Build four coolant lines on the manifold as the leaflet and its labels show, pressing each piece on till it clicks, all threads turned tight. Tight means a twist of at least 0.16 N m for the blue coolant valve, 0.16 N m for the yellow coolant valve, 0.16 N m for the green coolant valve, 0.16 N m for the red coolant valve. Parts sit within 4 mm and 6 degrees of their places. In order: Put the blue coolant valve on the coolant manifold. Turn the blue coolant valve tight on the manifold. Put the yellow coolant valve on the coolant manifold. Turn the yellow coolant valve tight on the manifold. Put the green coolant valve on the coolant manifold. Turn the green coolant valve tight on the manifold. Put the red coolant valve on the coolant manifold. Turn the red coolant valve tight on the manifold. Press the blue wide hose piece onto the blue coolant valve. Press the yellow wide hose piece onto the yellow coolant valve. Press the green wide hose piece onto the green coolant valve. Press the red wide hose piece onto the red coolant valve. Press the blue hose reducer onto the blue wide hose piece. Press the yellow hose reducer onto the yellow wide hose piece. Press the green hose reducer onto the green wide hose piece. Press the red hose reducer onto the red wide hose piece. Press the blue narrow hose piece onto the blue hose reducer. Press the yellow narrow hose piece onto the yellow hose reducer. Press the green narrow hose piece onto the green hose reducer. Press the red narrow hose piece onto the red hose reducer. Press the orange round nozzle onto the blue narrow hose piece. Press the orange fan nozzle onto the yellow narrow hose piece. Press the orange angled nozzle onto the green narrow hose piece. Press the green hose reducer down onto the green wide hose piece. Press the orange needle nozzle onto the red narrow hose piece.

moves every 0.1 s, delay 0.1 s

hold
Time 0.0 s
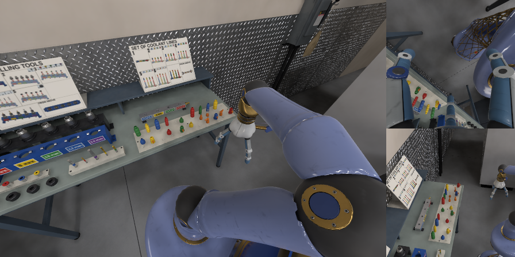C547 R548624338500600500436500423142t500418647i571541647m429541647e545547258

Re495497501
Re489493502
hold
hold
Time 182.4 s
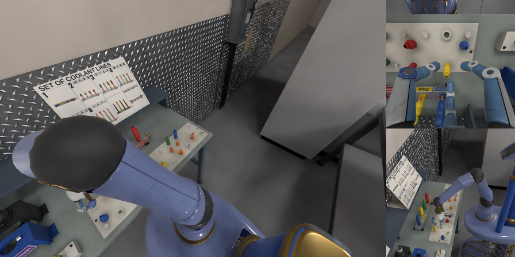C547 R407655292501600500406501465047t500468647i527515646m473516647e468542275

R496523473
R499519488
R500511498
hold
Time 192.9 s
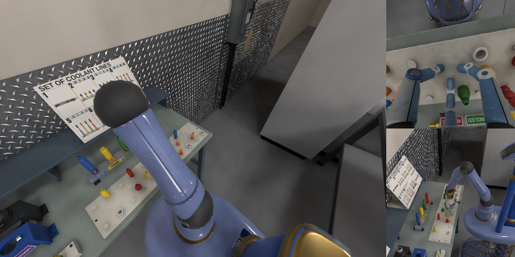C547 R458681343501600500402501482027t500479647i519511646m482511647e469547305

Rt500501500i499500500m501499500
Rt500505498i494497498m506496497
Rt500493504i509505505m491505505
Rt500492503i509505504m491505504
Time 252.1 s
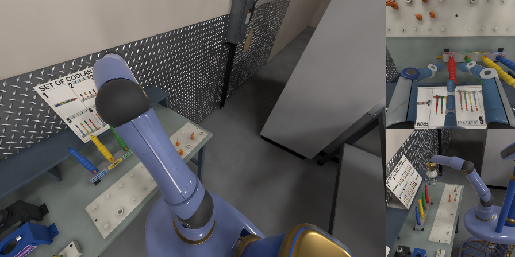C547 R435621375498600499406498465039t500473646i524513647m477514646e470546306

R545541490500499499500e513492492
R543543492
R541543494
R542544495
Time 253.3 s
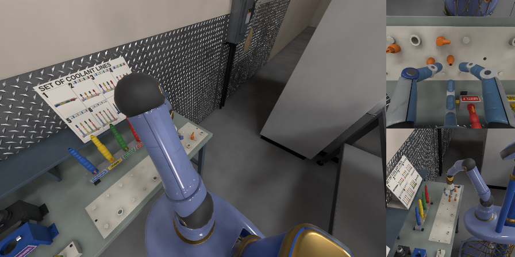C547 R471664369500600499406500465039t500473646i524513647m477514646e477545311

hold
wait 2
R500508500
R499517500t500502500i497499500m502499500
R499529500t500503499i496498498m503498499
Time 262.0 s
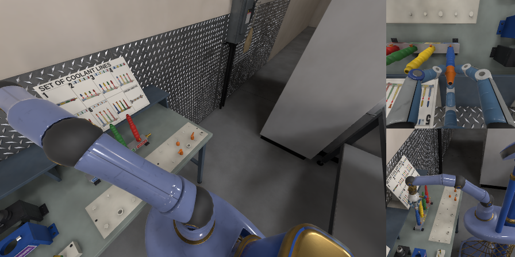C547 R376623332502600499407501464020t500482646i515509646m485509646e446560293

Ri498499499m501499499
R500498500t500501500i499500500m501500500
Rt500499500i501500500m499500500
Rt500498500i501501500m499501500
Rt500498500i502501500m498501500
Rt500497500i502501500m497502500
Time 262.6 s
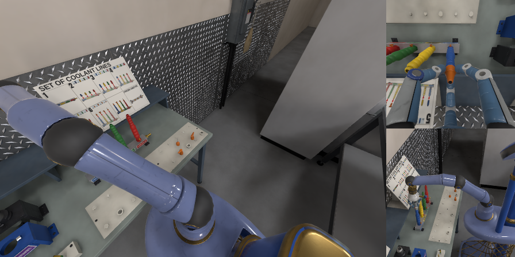C547 R375622332502600499407501464022t500480646i516509646m484509646e446560293

Rt500495500i505503500m495503500
Rt500494500i506504500m494504500
hold
hold
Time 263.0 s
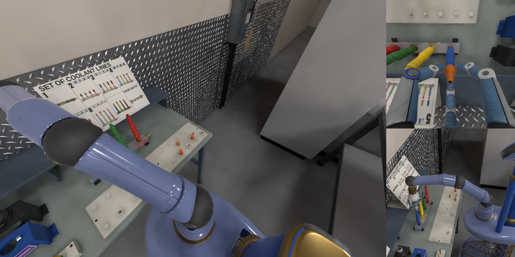C547 R375622332502600499407501464034t500474647i521512646m478513646e445560293

Rt500499500i502501500
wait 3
R501498500t500498500i502501500m498501500
R501492500
R502483501t500498500
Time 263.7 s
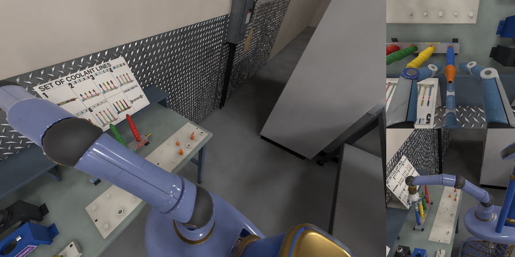C547 R376622332502600499407501464040t500472647i524514647m476514646e446560293

R507472504
R515467508
R532481515500499500500
R548503522500498500500e530474494
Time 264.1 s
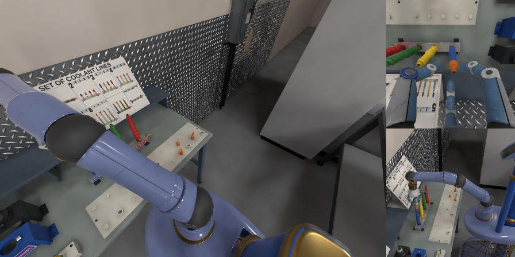C547 R379612334502600499407501464043t500471647i526515647m475515646e448558294

R555516526500497500500
R556520527500496500500
R555520527500496499500
R556521527501495499500
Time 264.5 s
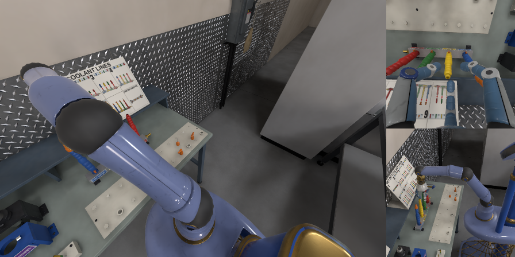C547 R399616344501600499408500461043t500470647i526515647m475515646e461547293

R555520526501495500500
R555520526500496500500
R555521527500496499500
R555521527501496499500
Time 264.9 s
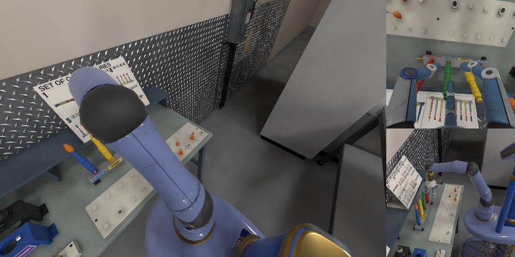C547 R422625355500600499411500455043t500470647i526515647m475515646e472542295

R555521526501496500500
R556521527500496500500
R554520527500496500500e505501513
R554520526500496499500
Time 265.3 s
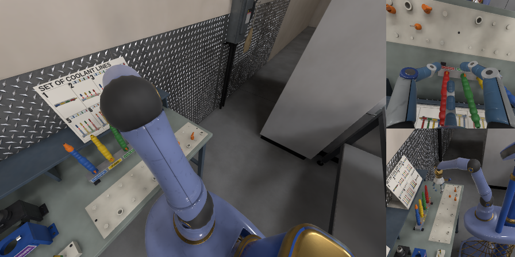C547 R446634367500600499414500449043t500470647i526515647m475515646e478541299

R555521526501496499500
R555521527501496500500
R555521527501496500500
R555521527501496500500
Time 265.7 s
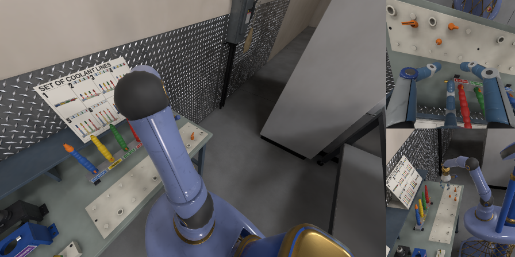C547 R468643378500600499417500444043t500470647i526515647m475515646e480543307

R554521527501496500500
R553521526501495500500
R548525523501495500500
R538528518501496500500e507517529
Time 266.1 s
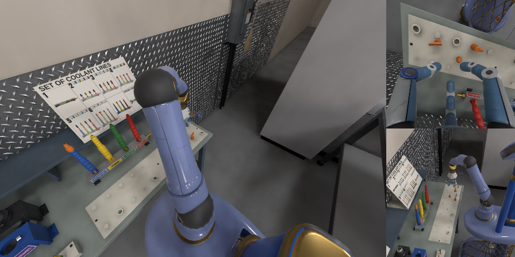C547 R491652389500600499421499439043t500470647i526515647m475515646e484548320

R523526511
R509520505501498499500
R502511501
hold
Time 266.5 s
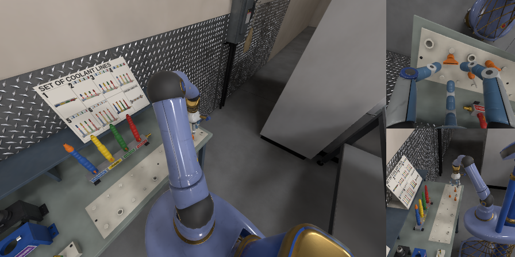C547 R502663394500600500424500435043t500470647i526515647m475515646e487554329

hold
hold
hold
R499508500
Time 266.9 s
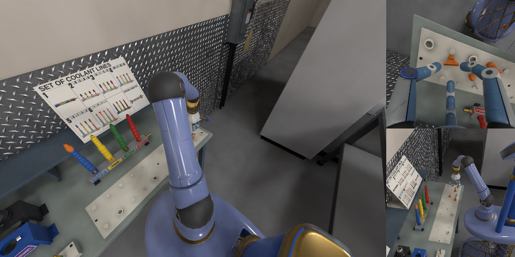C547 R502663394500600500424500435043t500470647i526515647m475515646e487554330

R498519500
R498531500
R499538500t500503500i498499500m502499500
R500534499500500501500t500508500i493496500m507496500
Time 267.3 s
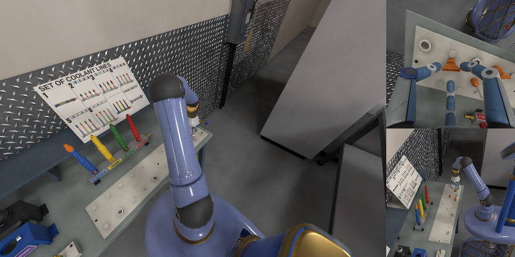C547 R502671394500600500424500435043t500470647i526515647m475515646e486557333

R500522500t500512500i490494500m510494500
R500511500t500511500i490494500m510494500
Rt500504498i495497498m504497498
Rt500513494i484490491m516491491
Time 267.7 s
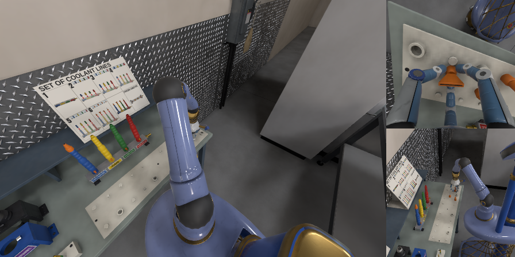C547 R502681394500600500424500435021t500483647i517510647m484509647e487562338

Rt500521489i475485483m525486483
Rt500526485i469482477m531483477
Rt500526484i468482475m531482476
Ri468481475
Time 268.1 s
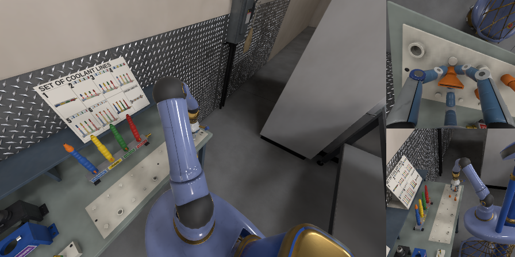C547 R502681394500600500424500435016t500485645i514509645m486508645e487561338

Ri469481475
R500498500i469481476
R500492500
R500483499
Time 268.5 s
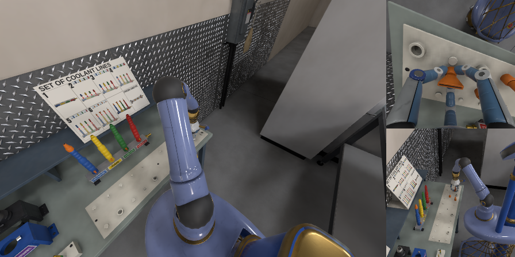C547 R502681394500600500424500435016t500485645i514509645m486508645e487561338

R500469499500501500500e496487484
R498456499i470481476m531483477
R490448496500502499500
R480446492499503499500
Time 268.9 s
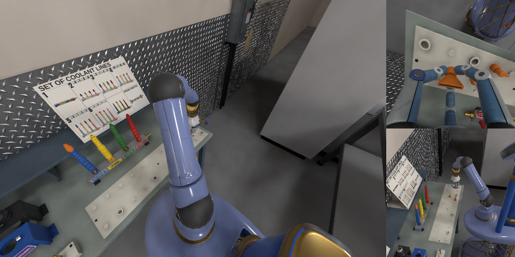C547 R501666394500600501423500436016t500485645i514509645m486508645e486556332

R464456486499504500500
R451466481499504500500t500525485i471481477m530484478
R444473478499504500500
R442475477499503500500
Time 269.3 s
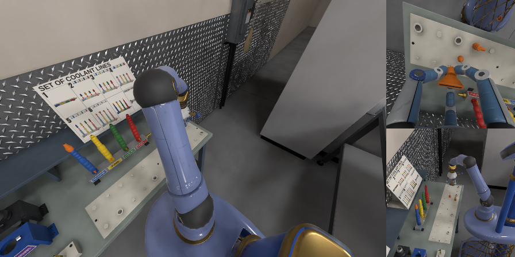C547 R485649388500600500420500440016t500485645i514508645m486508645e483547318

R442476477499503500500e488491474
R443476478499504500500e488494477
R443476478499504500500
R443476478499504500500
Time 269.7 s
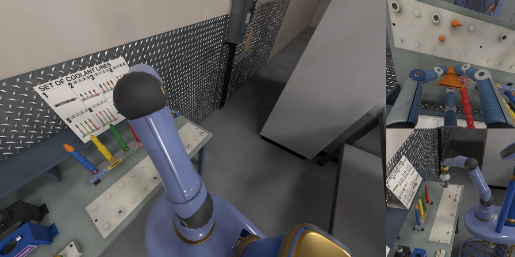C547 R462639378501600500417501445016t500485645i514508645m486508645e479543307

R444475478500503501500
R443476478500503501500
R443476478499504501500t500524485i472482478m529484479
R443476478499504500500
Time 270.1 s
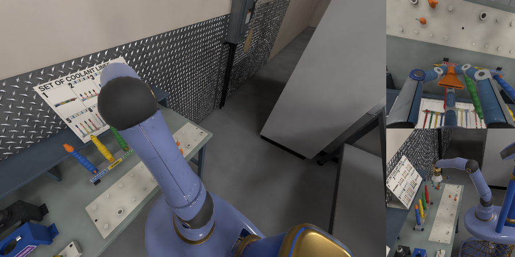C547 R438629369500600501414500449016t500485645i514508645m486508645e475542300

R443476478499504500500
R444476478500503500500e477509494
R445476478500503501500e475512495
R444476478500504501500i471481477m530484478e473515498
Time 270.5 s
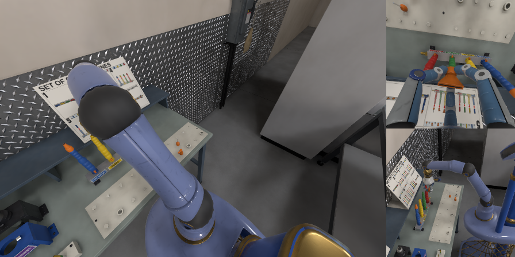C547 R414619360501600500411501454016t500485645i514508645m486508645e467545298

R447478480499504501500
R454481483499503501500
R466486488500502501500
R479491492500502501500
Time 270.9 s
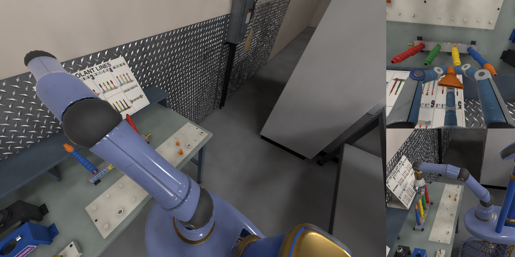C547 R394610351500600500409500458016t500485645i514508645m486508645e456552298

R490496497
R497499500
hold
hold
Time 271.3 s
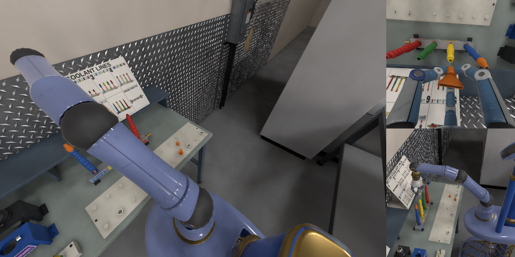C547 R390608350500600500409500459016t500485645i514508645m486508645e453555299

R500500500
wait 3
R500507501500495499500
R500517500500490498500
R500526500500490497500
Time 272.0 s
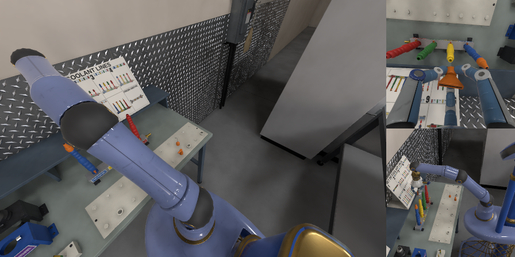C547 R390609350500600500410500457016t500485645i514508645m486508645e453555299

R500530499500492498500
R501525500
R501518500
R500512500
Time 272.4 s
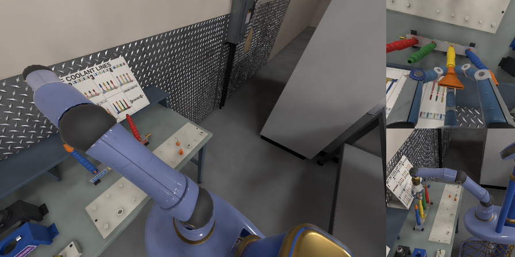C547 R390620350503600500415502447016t500485645i514508645m486508645e452556299

R500513500
R500515500
R499516500t500525485i469482476m530482477
R499512500i468482475m531482476
